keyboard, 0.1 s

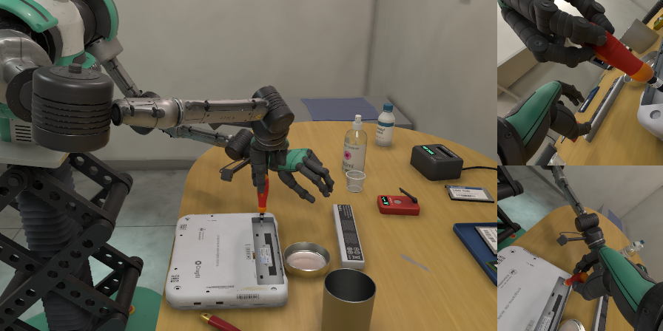R 23 450 849, -1 100 -1, 0 1 100, 14, tips 14 32 124, 24 58 125, 6 63 124, -10 43 56, -22 42 51. L 153 504 901, 68 69 -25, -47 67 57, 44, tips 15 -17 124, 23 -76 125, 6 -76 125, -10 -40 66, -22 -39 59. Camera 574, 0 43 90, 100 0 0

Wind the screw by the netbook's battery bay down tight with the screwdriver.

R> f1 s1 k1 e11 x13
